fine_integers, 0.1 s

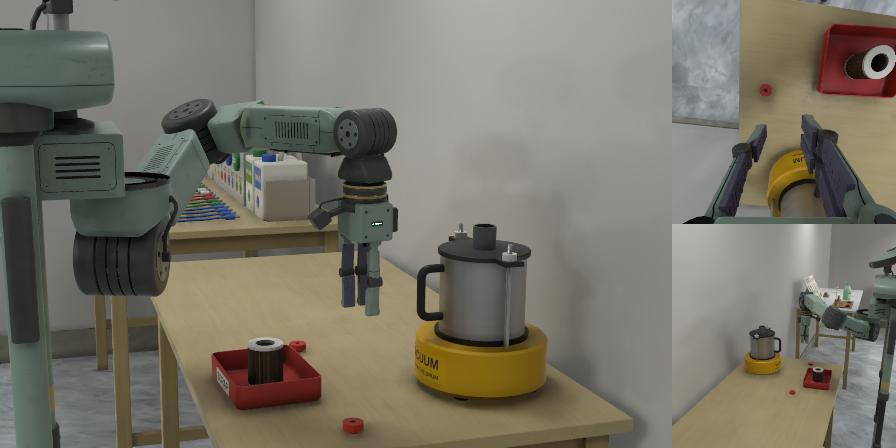R 571 5 185, 1 1 -100, -13 99 1, 44. Base. Camera 153 -1314 557, 27 95 -19, 96 -27 0
57101,531,18470,-2025,31283,177,4356,0,0,0

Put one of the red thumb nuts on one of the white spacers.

55131,-2756,14070,-1891,31321,47,4357,-11,-1,0
